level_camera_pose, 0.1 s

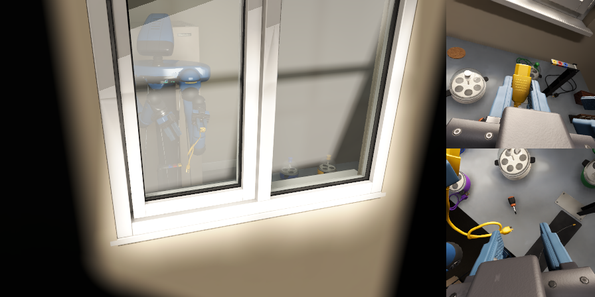R -250 695 1834, 48 86 -15, -41 8 -91, 57. L -112 666 1868, 13 41 -90, -96 -17 -21, 26. Base. Camera 1094, 0 39 92, 100 0 0
R438674709548586485459508409057 L472666717513541410404483479026 B500500500

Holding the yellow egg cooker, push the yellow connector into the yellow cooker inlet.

R437674707548586486459508409057 L472667716513541410404483479000 B501502502
